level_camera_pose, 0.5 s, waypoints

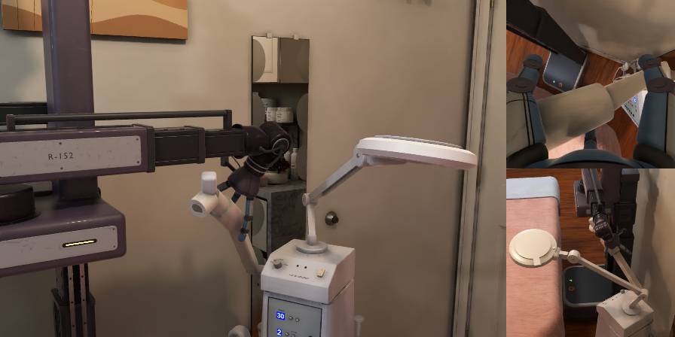R -78 335 1283, -52 84 15, 81 43 40, 142, tips 0 -82 147, 71 41 146, -70 40 147. Camera 660, 0 16 99, 100 0 0
R481584571448584515581543540142t500500500i500500500m500500500

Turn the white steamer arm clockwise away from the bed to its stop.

R482584574452585521584538539142m500501500
